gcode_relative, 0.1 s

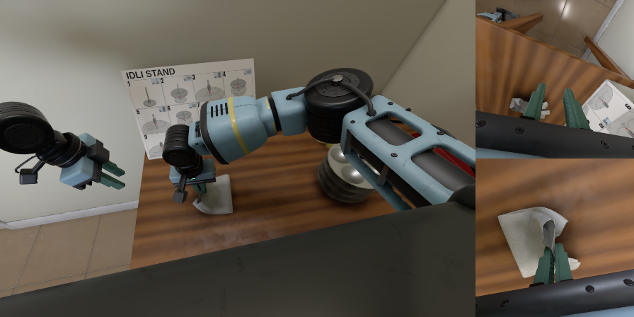R 437 43 47, 0 -6 -100, 9 99 -6, 5. L 457 241 145, 5 -25 -97, 99 16 1, 30. Base. Camera 156 -15 563, 58 -12 -80, -20 -98 0

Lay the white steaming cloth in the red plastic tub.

T1 G91 G1 X0.8 Y-1.3 Z7.5 A0.0 B0.0 C0.0 S6.4
